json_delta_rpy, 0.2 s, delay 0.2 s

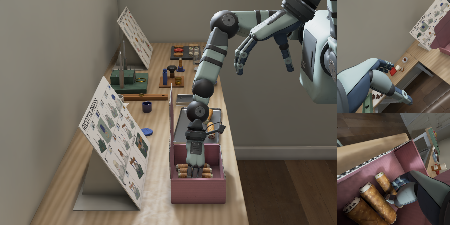R 461 68 872, 14 -20 -97, -2 98 -20, 18, tips 12 24 104, 17 55 105, 4 55 105, -10 54 102. L 335 468 1348, 0 0 -100, -100 0 0, 81, tips 13 10 103, 18 -89 104, 3 -89 105, -11 -90 102. Base. Camera 491 1387 1638, 3 -92 -39, -100 -3 -2

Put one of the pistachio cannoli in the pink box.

{"right": {"grip": 0.04}}
